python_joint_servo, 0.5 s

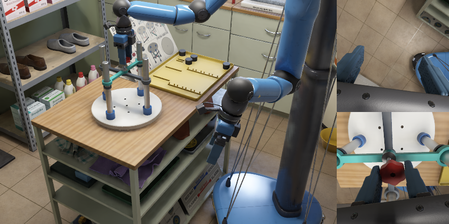R joints -6 39 64 1 -103 -145, 654 -151 260, 0 1 -100, -48 -88 -1, 40. L joints 44 -3 118 11 -101 124, 380 450 230, 30 4 -95, -24 -96 -12, 94. Torso joints 842. Base. Camera 595 1431 1047, -6 -83 -56, -100 8 -1
right.servo_j([-0.107, 0.688, 1.110, 0.014, -1.795, -2.534])
right.gripper.move(0.040)
left.servo_j([0.770, -0.048, 2.059, 0.185, -1.755, 2.162])
left.gripper.move(0.094)
torso.move(0.842)
base.move(0.000, 0.000, 0.000)

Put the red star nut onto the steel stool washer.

right.servo_j([-0.116, 0.724, 1.030, 0.000, -1.749, -2.581])
right.gripper.move(0.001)
left.servo_j([0.770, -0.046, 2.056, 0.185, -1.755, 2.163])
